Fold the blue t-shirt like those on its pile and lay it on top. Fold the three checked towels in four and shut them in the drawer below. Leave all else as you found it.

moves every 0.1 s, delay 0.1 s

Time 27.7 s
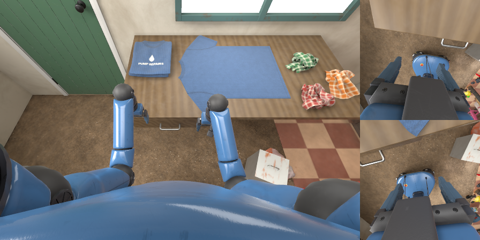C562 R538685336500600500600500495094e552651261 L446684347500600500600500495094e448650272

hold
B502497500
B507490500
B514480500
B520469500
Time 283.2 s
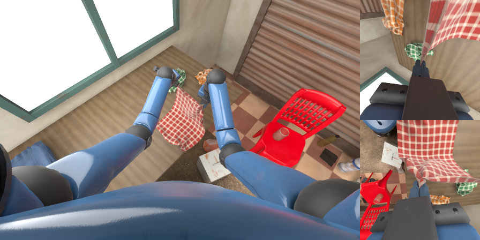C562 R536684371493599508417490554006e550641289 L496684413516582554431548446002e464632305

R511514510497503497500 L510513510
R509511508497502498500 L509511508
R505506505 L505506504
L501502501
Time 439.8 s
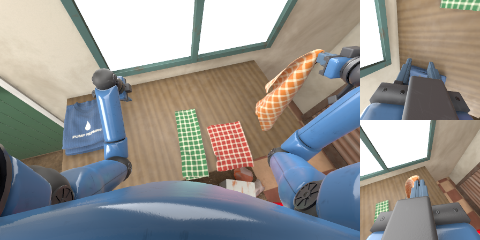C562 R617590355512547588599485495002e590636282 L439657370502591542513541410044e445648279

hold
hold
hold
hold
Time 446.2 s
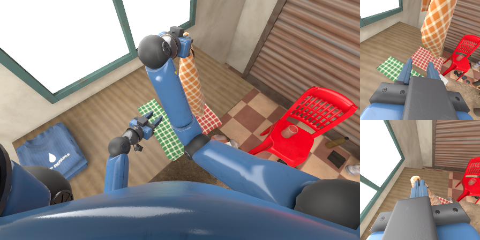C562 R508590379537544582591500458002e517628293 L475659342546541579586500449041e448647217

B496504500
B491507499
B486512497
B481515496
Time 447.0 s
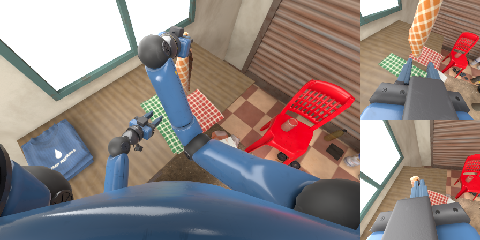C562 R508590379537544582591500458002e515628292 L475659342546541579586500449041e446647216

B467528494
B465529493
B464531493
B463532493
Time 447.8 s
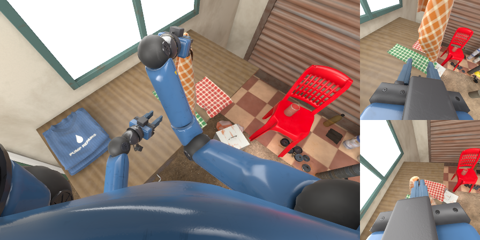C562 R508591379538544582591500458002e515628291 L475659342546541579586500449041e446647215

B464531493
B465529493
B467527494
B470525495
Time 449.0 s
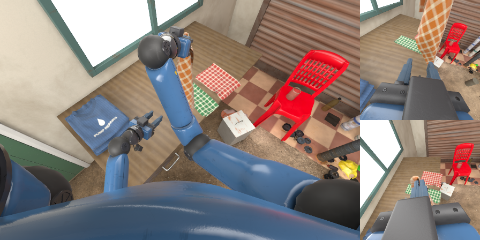C562 R508590379538544582591500458002e517628293 L475659342546541579586500449041e448647217

hold
hold
hold
hold
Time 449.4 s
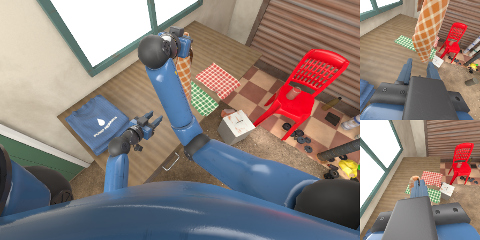C562 R508591379538544582591500458002e516628292 L475659342546541579586500449041e447647216

hold
hold
hold
hold
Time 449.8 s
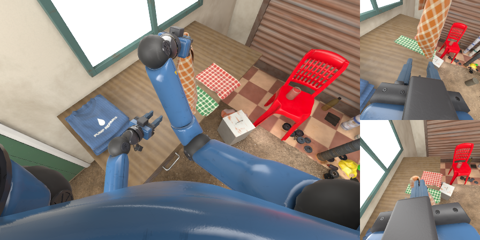C562 R508590379538544582591500458002e517628293 L475659342546541579586500449041e448647217

hold
hold
hold
hold
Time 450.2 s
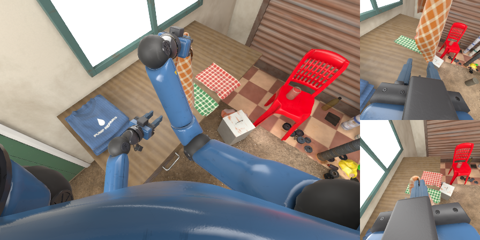C562 R508591379538544582591500458002e517628293 L475659342546541579586500449041e448647216

hold
hold
hold
hold
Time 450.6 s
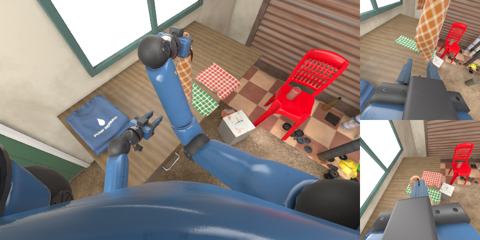C562 R508591379538544582591500458002e517628293 L475659342546541579586500449041e448647216

hold
hold
hold
hold
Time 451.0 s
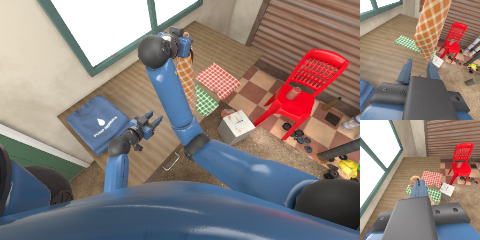C562 R508591379538544582591500458002e517628293 L475659342546541579586500449041e448647216

hold
hold
hold
hold
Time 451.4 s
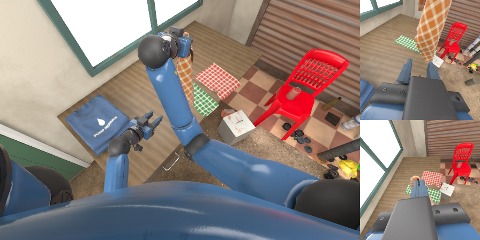C562 R508591379538544582591500458002e517628293 L475659342546541579586500449041e448647216

hold
hold
hold
hold
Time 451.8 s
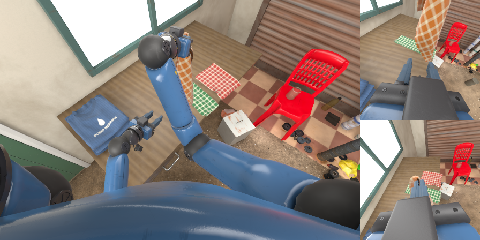C562 R508591379538544582591500458002e517628293 L475659342546541579586500449041e448647216

hold
hold
hold
hold
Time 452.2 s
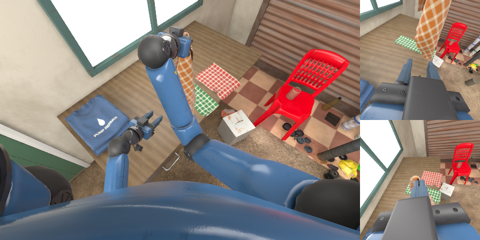C562 R508591379538544582591500458002e517628293 L475659342546541579586500449041e448647216

hold
hold
hold
hold
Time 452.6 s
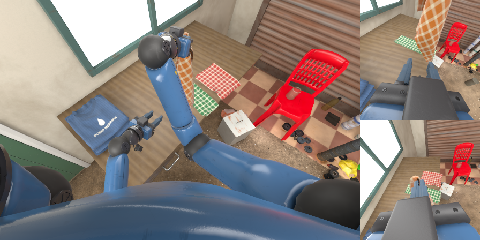C562 R508591379538544582591500458002e517628293 L475659342546541579586500449041e448647216

hold
hold
hold
hold
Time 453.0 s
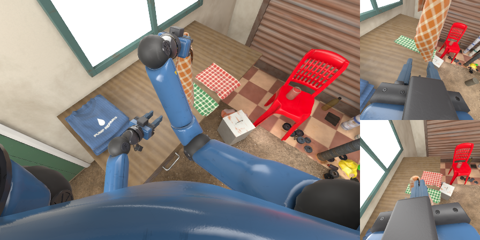C562 R508591379538544582591500458002e517628293 L475659342546541579586500449041e448647216

hold
hold
hold
hold
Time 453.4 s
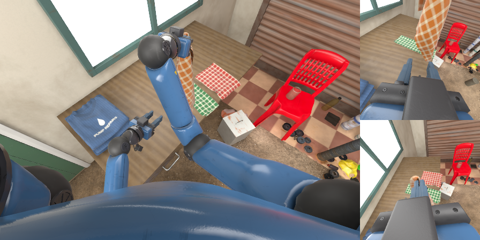C562 R508591379538544582591500458002e517628293 L475659342546541579586500449041e448647216

hold
hold
hold
hold
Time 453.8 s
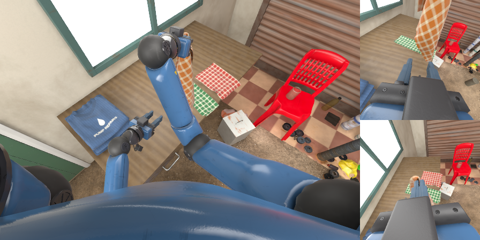C562 R508591379538544582591500458002e517628293 L475659342546541579586500449041e448647216

hold
R500500499500497500500 L499499501500501500500
R499499499500494500500 L497498502500503500500
R499499499500492500500 L496498503501504499500
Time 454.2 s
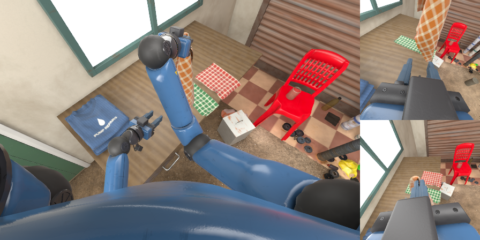C562 R508591379535544583592500461002e518629292 L475659342547541578585500448041e449647218

R500500499500491500500 L495498504501505499500
R500500499500490500500 L495498504501505499500
R499500499500489500500 L494497504501505499500
R498499498500488500500 L494497505501506499500
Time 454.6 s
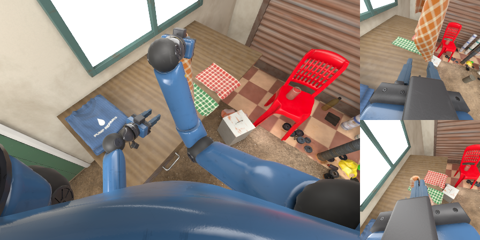C562 R508591378523544587597500475002e521631291 L473658344554539575581500442041e452649222

R498500498500488500500 L493497505501507499500
R499500498500487500500 L493497505501507499500
R499500497500486500500 L492497505501507499500
R499500497500486500500 L492497505501507499500
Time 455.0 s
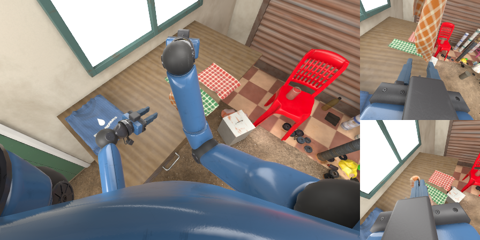C562 R507590378506544590600500494002e526634291 L469657346562537570575500434041e453651230

R498499497500485500500 L492496506501507499500
R498499497500485500500 L493497506501507499500
R498500497500486500500 L493497505501507499500
R498500497500487500500 L492496504501507499500
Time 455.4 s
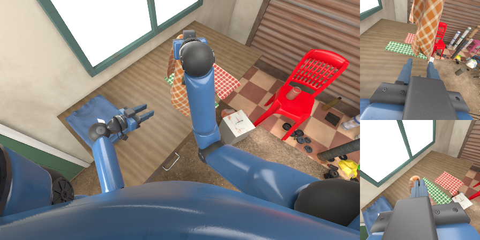C562 R506591376486544589599500516002e532636291 L466656348569535563567500426041e452652239

R499500497500487500500 L492496505501506499500
R499499496500487500500 L493497505501506499500
R499499496500488500500 L494498504501506499500
R499500497500490501500 L495497503501505499500
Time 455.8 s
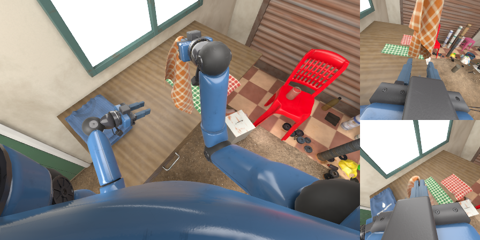C562 R505590375469544584594500535002e537636293 L463654351576532556560500420041e449653247

R499500497500491501500 L494497503501504499500
R499500497500492500500 L495498502500504499500
R499500498500493500500 L496498502500504500500
R500500499500496500500
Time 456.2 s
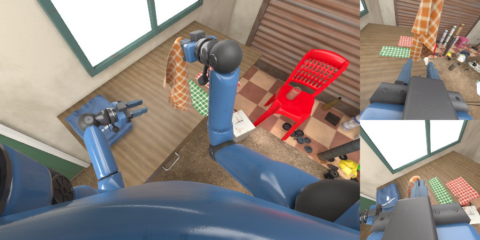C562 R505591374458544580589500546002e540637293 L460653352580531551554500416041e447653252

hold
R500499499
hold
hold
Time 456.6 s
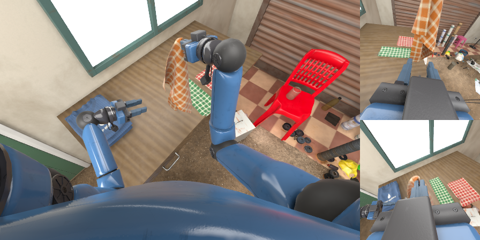C562 R505591373456544579587500549002e541637293 L460653352580531551553500415041e447653252

hold
hold
L501500501
hold
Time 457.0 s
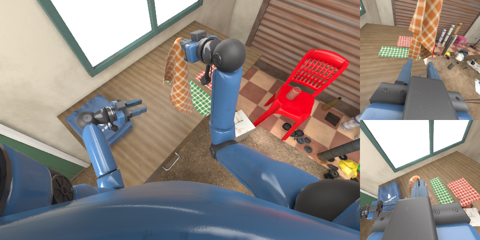C562 R505591373456544579587500548002e541637294 L460653352580531551553500415041e447653252

hold
hold
hold
hold
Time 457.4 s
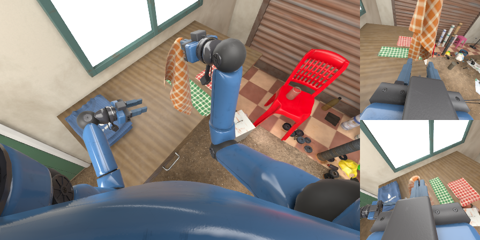C562 R505591373456544579587500548002e541637294 L460653352580531551553500415041e447653252

hold
hold
hold
hold
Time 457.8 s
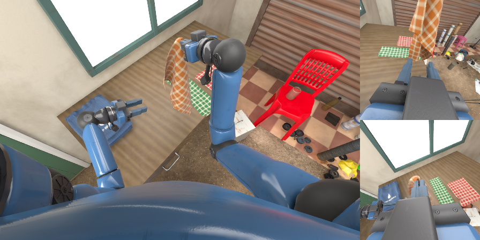C562 R505591373456544579587500548002e541637293 L460653352580531551553500415041e447653252

hold
hold
hold
hold
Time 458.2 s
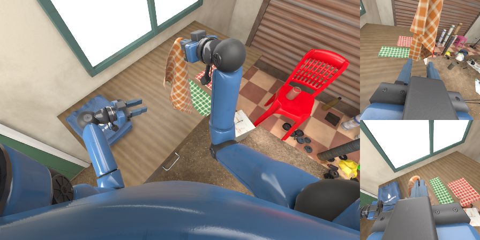C562 R505591373456544579587500548002e541637294 L460653352580531551553500415041e447653252

hold
hold
hold
hold
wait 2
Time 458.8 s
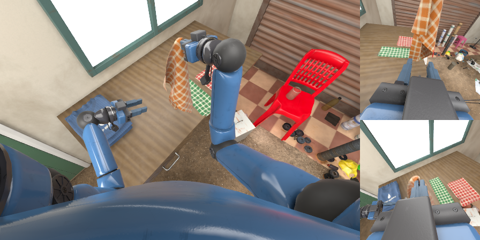C562 R505591373456544579587500548002e541637294 L460653352580531551553500415041e447653252

hold
hold
hold
hold
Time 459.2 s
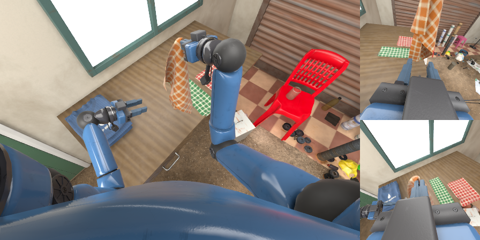C562 R505591373456544579587500548002e541637294 L460653352580531551553500415041e447653252

hold
hold
hold
hold
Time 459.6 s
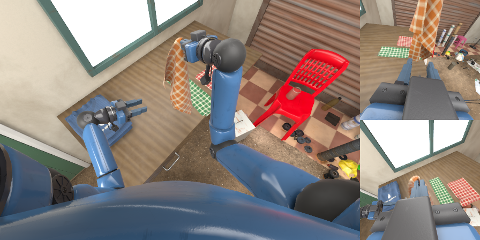C562 R505591373456544579587500548002e541637294 L460653352580531551553500415041e447653252

hold
hold
hold
hold
R501500500500501500500 L504499501500497500500
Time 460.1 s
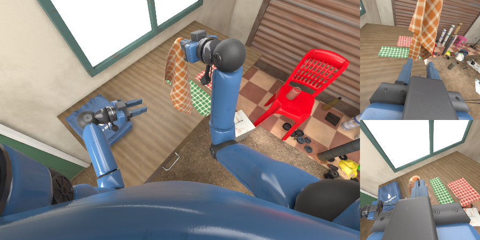C562 R505591373456544579587500548002e541637294 L460653352580531551553500415041e447653252

R501500501500503500500 L507497502501494499500
R502499502500504500500 L510495503501493499500
R503499502500505500500 L511495503501492499500
R503500502500506500500 L512495504501490499500
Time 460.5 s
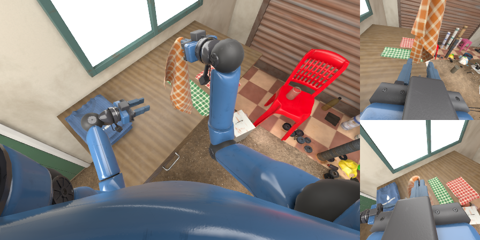C562 R506591374461544581590500543002e540636293 L464652354575529559562500421041e449653247

R503500502500507500500 L512495504501489499500
R503499502500507500500 L513494504502489499500
R504499502501508500500 L514493505502488499497
R504500502500508500500 L515493505501487499500
